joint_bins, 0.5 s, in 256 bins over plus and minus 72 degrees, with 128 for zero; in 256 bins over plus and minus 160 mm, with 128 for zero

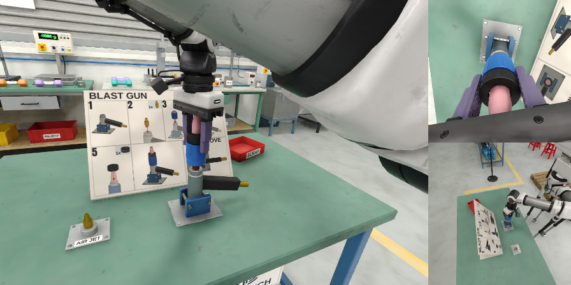R joints -72 112 88 125 71 79 -159, 628 47 188, 1 -1 -100, 95 30 0, 45. Torso joints 652. Base. Camera 218 242 373, 80 -47 -37, -49 -87 6

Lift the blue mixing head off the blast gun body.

101 119 108 137 124 145 170 82 127 128 128 128
